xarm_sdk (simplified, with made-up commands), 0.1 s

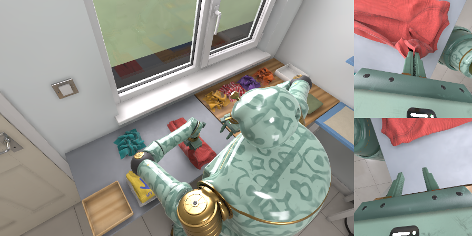R 257 -298 99, 4 24 -97, 99 -17 0, 45. L 325 -75 120, -1 -10 -99, -99 17 0, 3. Base. Camera 36 374 1049, 42 -45 -79, -69 -72 5
right.set_servo_cartesian([257.1, -298.3, 98.7, -180.0, -14.1, 80.1])
right.set_gripper_position(348)
left.set_servo_cartesian([325.5, -75.3, 120.3, -179.8, -5.7, -99.8])
left.set_gripper_position(23)
base.move(0.0, 0.0, 0.0)

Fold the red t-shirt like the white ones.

right.set_servo_cartesian([257.2, -298.1, 98.9, -180.0, -14.0, 80.1])
left.set_servo_cartesian([332.7, -35.6, 116.9, -179.9, -5.6, -99.8])
left.set_gripper_position(18)
base.move(0.0, 0.2, 0.0)
